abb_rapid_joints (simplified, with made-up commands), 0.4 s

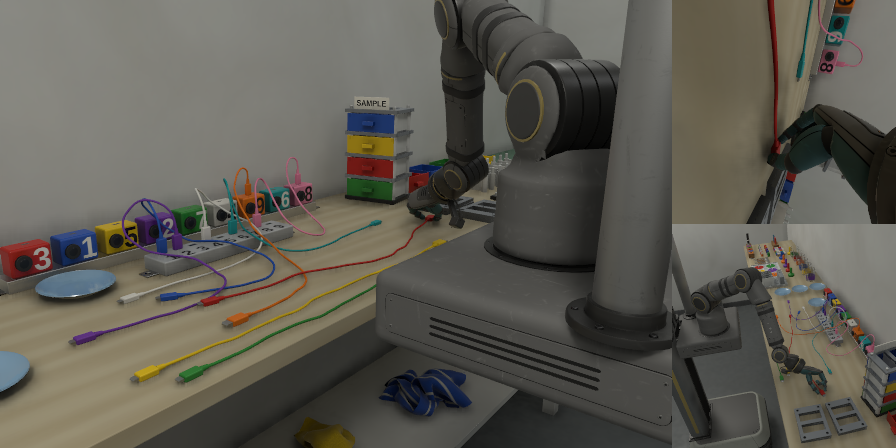R joints 33 56 -18 99 -27 -39 -34, 465 -404 10, 18 -74 -64, 97 24 0, 9, tips 12 24 104, 12 55 106, 5 36 63. Torso joints 536. Base. Camera -169 653 326, 62 -74 -26, -76 -65 0
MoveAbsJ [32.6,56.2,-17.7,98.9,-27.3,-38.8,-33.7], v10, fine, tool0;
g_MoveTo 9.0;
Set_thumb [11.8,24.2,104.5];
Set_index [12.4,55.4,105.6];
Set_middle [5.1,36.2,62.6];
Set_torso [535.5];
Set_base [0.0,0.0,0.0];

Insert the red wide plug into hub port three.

MoveAbsJ [32.3,54.0,-17.6,100.5,-27.1,-38.2,-33.1], v30, fine, tool0;
g_MoveTo 0.0;
Set_thumb [12.8,30.1,104.5];
Set_index [13.5,48.0,105.7];
Set_middle [5.1,36.2,62.7];
Set_base [0.0,-0.1,0.0];
